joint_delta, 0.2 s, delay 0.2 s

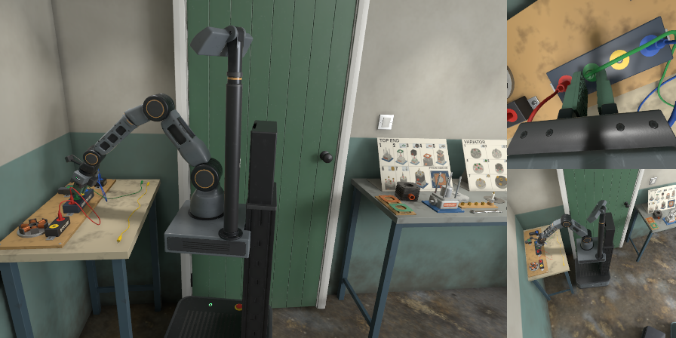R joints -1 29 104 -11 17 16, 607 -4 88, 50 -5 -86, -10 -100 0, 16. Torso joints 483. Base. Camera -180 1186 631, 4 -95 -32, -100 -6 5

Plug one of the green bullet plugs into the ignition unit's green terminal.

R500501499500501501484 B500500500
